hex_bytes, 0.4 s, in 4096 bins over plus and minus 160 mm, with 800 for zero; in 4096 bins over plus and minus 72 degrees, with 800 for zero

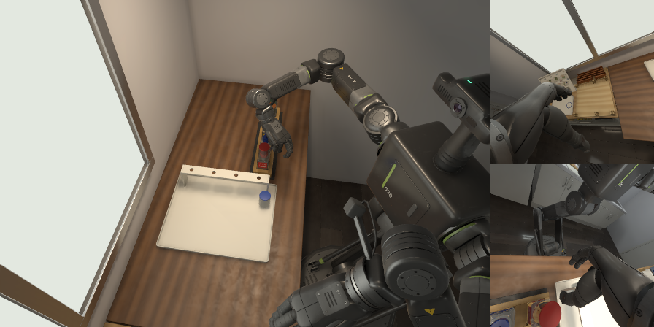R 130 958 818, 0 100 1, 72 1 -70, 59, tips 15 10 124, 24 84 126, 6 85 125, -10 40 66, -21 39 59. L 105 594 140, 0 100 0, 96 0 28, 96, tips 15 12 123, 21 -106 124, 4 -106 125, -13 -107 122, -28 -104 102. Base. Camera 1154, 0 79 61, 100 0 0

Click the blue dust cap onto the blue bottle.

4819BB9A07FB7F66236588017DF8008008008008008008008008008008008008008027F4804800800800000800800800800800800800800800800800800800800800800800800
